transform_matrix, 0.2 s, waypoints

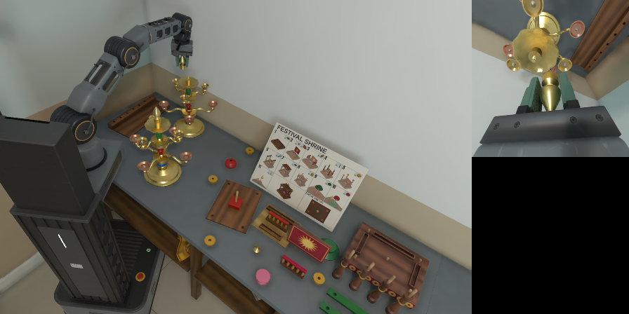R 590 -279 1138, -1 1 -100, -12 99 1, 31. Base. Camera -755 -570 1879, 71 -1 -70, 8 -99 9
matrix: -0.993 -0.121 -0.005 0.590 -0.121 0.993 0.006 -0.279 0.004 0.006 -1.000 1.138; gripper: 0.031
base: 0.000 0.000 0.000

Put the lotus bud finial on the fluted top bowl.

matrix: -0.993 -0.122 -0.005 0.590 -0.122 0.993 0.005 -0.278 0.004 0.006 -1.000 1.138; gripper: 0.027
